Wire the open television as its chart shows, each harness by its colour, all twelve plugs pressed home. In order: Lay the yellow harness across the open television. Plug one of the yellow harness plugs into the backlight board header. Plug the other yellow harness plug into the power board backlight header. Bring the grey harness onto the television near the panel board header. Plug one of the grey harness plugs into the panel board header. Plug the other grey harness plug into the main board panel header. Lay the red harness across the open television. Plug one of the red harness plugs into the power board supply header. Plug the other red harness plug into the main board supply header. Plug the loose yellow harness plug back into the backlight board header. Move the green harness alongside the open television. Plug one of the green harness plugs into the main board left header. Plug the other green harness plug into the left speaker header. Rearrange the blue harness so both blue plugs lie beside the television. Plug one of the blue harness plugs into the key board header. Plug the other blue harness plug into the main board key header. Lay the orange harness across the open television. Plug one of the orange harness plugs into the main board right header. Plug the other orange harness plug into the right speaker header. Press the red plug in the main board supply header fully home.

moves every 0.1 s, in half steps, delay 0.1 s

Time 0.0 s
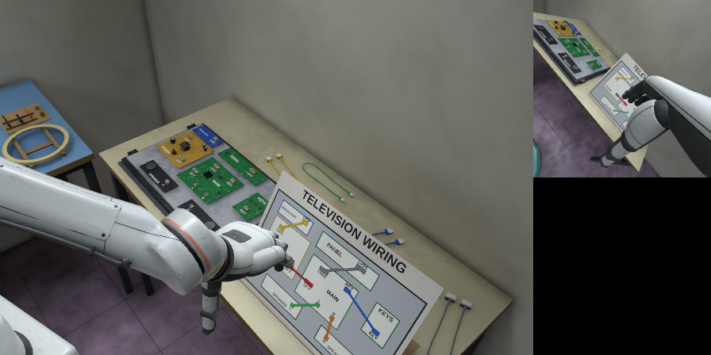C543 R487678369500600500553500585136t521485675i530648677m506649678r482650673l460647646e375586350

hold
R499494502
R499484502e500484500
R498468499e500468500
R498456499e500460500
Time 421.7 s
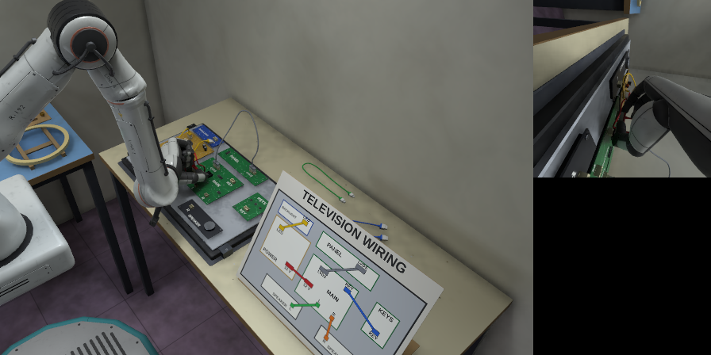C543 R451733513563553557435494576014t524542654i524592656m509561602r486558588l469556580e419595443

Rt501495501m500500503r500500503l500500502
Rm500501502r500500503l500500502
Rr500500503l501500502
Rr500500503
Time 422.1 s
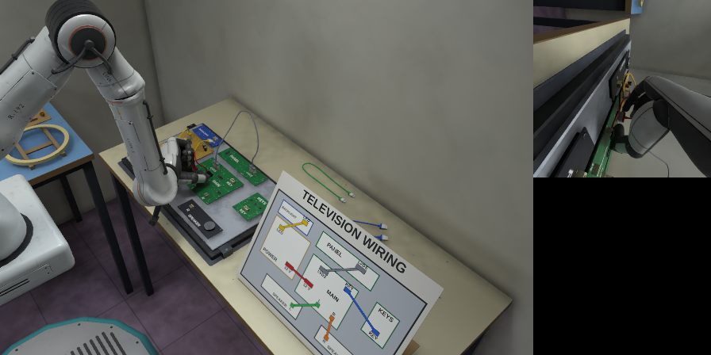C543 R451733513563553557435494576020t525537655i524596656m509562605r486558591l469556583e418594443

R499498498t500506499i501497499r500499502l501499501
R499494498t500513496i501491497m500500496r500500498l501500498
R496486495t501519493i503485494r500500496l501500496
R492472494t501518493i502485493m500500495r500500496
R488456492498500501500t499492503i499506503m499500503r500500503l500500503
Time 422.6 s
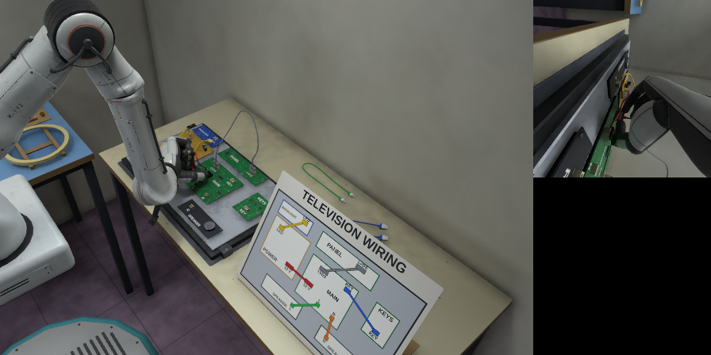C543 R451731512563553557435494576006t525547652i526588653m509562601r486558590l470556581e417592442

R478446490495498507500t498489503i498508504m499500503r500500503l500500503
R468442487489498515500t499487504i498511505m500500503r500500503
R460444486479498525500t500496501i500503501m500500502r500500502l500499501
R453448484472500532500
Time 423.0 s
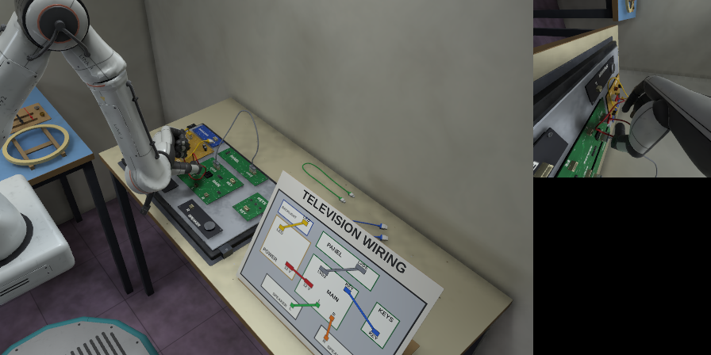C543 R445720510558561554435494576018t524538655i524594657m509562604r486557593l470556583e404578435

R455452480467502530500i500499500
R459458479469502526500
R472468485477502519500
R483478488483504511500
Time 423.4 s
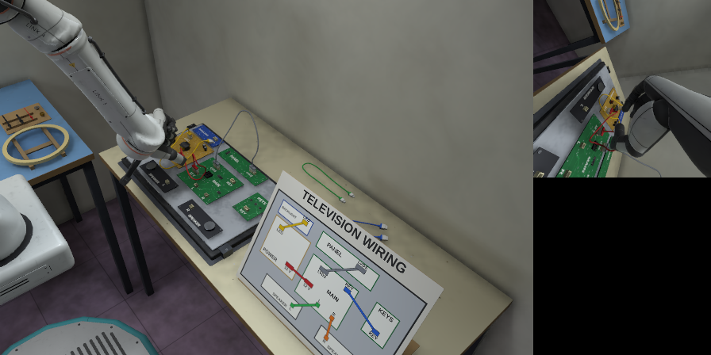C543 R435711505544581538437498577017t524539655i524594657m509562605r486557594l469555584e388567428

R492488494
hold
hold
hold
